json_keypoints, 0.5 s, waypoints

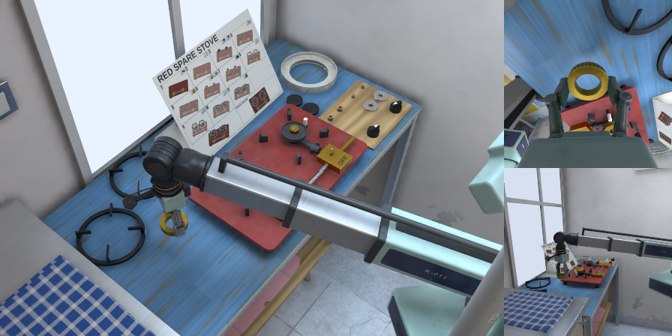R 384 705 133, -1 0 -100, 95 30 0, 63. Base. Camera -433 630 1241, 65 -9 -75, -14 -99 0
{"arm": {"points": [384.6, 703.9, 253.4, 344.5, 692.0, 133.6, 423.4, 717.0, 133.2]}, "base": [0.0, 0.0, 0.000]}

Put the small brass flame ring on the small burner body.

{"arm": {"points": [517.3, 550.8, 256.5, 482.4, 542.3, 136.3, 553.1, 560.0, 136.6]}, "base": [-0.2, 0.1, 0.000]}
